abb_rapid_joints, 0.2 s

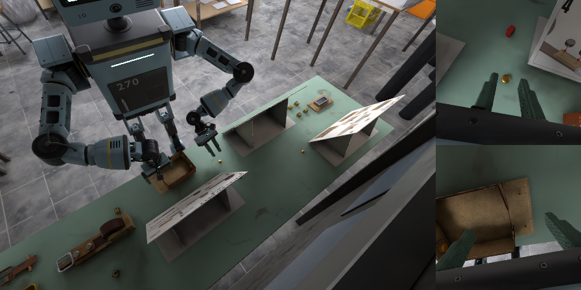R joints 89 26 -100 98 76 -76 -114, 428 -91 878, 0 0 -100, 16 -99 0, 109. L joints 87 37 -122 120 10 -86 -57, 444 204 864, 73 19 -65, 26 -97 0, 32. Torso joints 499. Base. Camera 928 -102 1795, -46 30 -83, 50 86 3
T_ROB_R: MoveAbsJ [89.1,25.5,-100.3,97.7,76.0,-76.3,-114.1], vmax, fine, tool0;
T_ROB_R: g_MoveTo 108.8;
T_ROB_L: MoveAbsJ [86.9,36.8,-121.6,119.6,10.4,-86.1,-57.1], vmax, fine, tool0;
T_ROB_L: g_MoveTo 32.4;
Set_torso [499.4];
Set_base [0.0,0.0,0.0];

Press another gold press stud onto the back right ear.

T_ROB_R: MoveAbsJ [89.1,25.6,-100.3,97.9,76.0,-76.3,-114.0], vmax, fine, tool0;
T_ROB_L: MoveAbsJ [86.0,35.5,-122.4,111.4,9.7,-79.1,-57.0], vmax, fine, tool0;
Set_base [0.0,-0.1,0.0];
